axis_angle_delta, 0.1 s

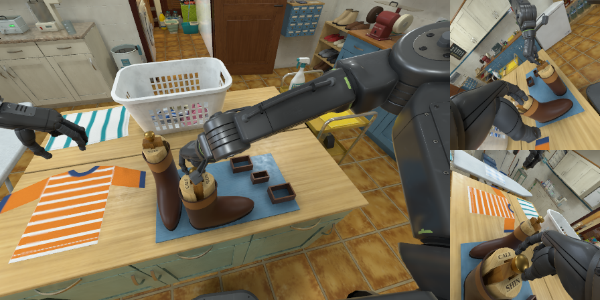R 420 45 320, 0 0 -100, 71 71 0, 7, tips -3 26 105, 28 53 105, 5 37 59, -8 35 53, -18 34 47. L 434 319 419, -1 0 -100, -38 93 0, 52, tips 13 -7 105, 20 -72 105, 6 -72 105, -8 -34 55, -18 -33 50. Base. Head -6 48. Camera 132 -6 716, 66 -7 -74, -10 -100 0

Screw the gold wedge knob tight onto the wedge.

right position: 0.0 0.0 0.0; gripper: 0.0; thumb: 1.3 1.3 -0.2; index: -0.8 -1.4 -0.4; middle: 0.0 0.0 0.0; ring: 0.0 0.0 0.0; little: 0.0 0.0 -0.1
left position: 0.0 0.0 0.0; gripper: 5.2; thumb: 0.0 0.0 0.0; index: 0.0 0.0 0.0; middle: 0.0 0.0 0.0; ring: 0.0 0.0 0.0; little: 0.0 0.0 0.0
base: 0.0 0.0 0.0
head: 0.1 0.0
